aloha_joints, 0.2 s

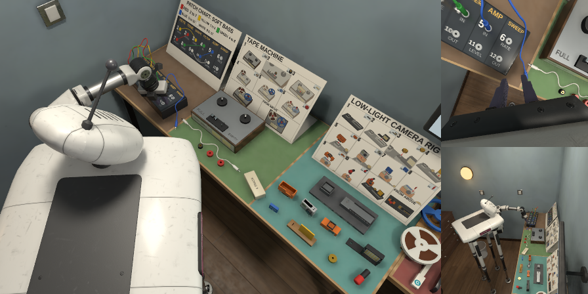R joints -60 109 81 114 72 75 -45, 712 -41 129, 18 -19 -97, -19 -97 15, 28. Torso joints 511. Base. Camera -247 -257 1129, 58 -2 -82, -5 -100 -1
[-1.051, 1.904, 1.420, 1.989, 1.253, 1.307, -0.791, 0.26, 0.511, 0.000, 0.000, 0.000]

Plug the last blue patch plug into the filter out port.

[-0.911, 1.920, 1.477, 1.908, 1.163, 1.467, -0.967, 0.26, 0.510, 0.000, 0.000, 0.000]
